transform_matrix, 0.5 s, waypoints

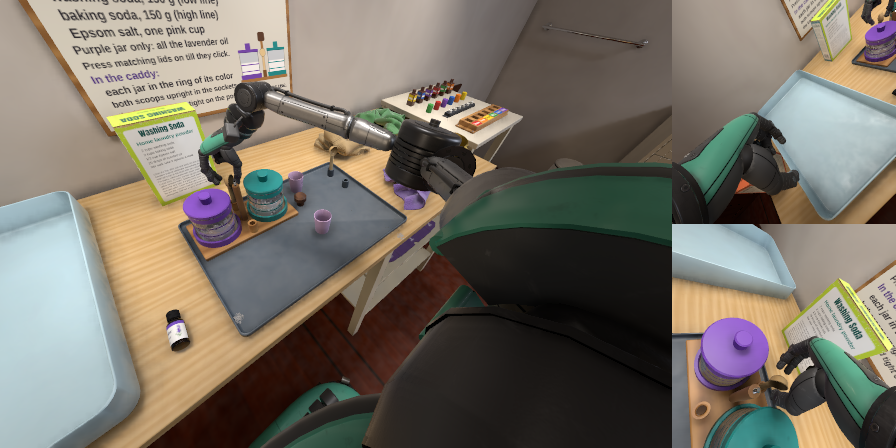R 634 -194 116, -1 -1 -100, 71 71 -2, 31, tips 15 23 124, 24 69 125, 6 70 126, -10 41 60, -21 39 55. L 407 386 298, -1 -1 -100, -97 26 1, 29, tips 15 -17 124, 15 -78 125, 6 -44 74, -10 -40 66, -22 -39 59. Base. Head -42 42. Camera 116 -56 494, 46 -50 -73, -66 -74 8
right matrix: -0.707 0.707 -0.014 0.634 0.707 0.707 -0.012 -0.194 0.001 -0.018 -1.000 0.116; gripper: 0.031; thumb: 0.015 0.023 0.124; index: 0.024 0.069 0.125; middle: 0.006 0.070 0.126; ring: -0.010 0.041 0.060; little: -0.021 0.039 0.055
left matrix: -0.261 -0.965 -0.012 0.407 -0.965 0.261 -0.012 0.386 0.015 0.008 -1.000 0.298; gripper: 0.029; thumb: 0.015 -0.017 0.124; index: 0.015 -0.078 0.125; middle: 0.006 -0.044 0.074; ring: -0.010 -0.040 0.066; little: -0.022 -0.039 0.059
base: 0.000 0.000 0.000
head: -0.733 0.734

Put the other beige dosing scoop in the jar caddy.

right matrix: -0.707 0.707 -0.013 0.635 0.707 0.707 -0.012 -0.194 0.001 -0.018 -1.000 0.125; gripper: 0.032; thumb: 0.015 0.022 0.124; index: 0.024 0.070 0.125; middle: 0.006 0.071 0.126; ring: -0.010 0.040 0.066; little: -0.021 0.039 0.059
